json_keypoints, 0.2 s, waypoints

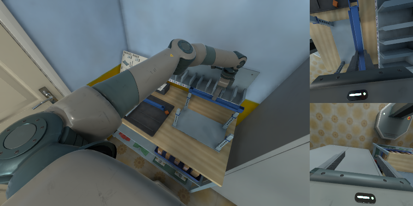R 361 -495 1041, 0 0 -100, 0 100 0, 128. L 778 15 1030, 1 0 -100, 100 0 1, 19. Base. Head 34 49. Camera 121 41 1575, 54 37 -75, 56 -83 0
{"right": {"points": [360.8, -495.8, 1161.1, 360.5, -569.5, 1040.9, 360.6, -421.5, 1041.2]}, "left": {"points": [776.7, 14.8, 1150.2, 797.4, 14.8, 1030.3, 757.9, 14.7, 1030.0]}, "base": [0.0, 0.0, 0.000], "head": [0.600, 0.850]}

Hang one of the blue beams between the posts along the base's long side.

{"right": {"points": [360.5, -495.6, 1161.1, 360.4, -569.4, 1041.0, 360.5, -421.4, 1041.2]}, "left": {"points": [777.4, 14.5, 1149.0, 787.7, 14.6, 1029.0, 767.5, 14.5, 1028.9]}, "head": [0.598, 0.850]}
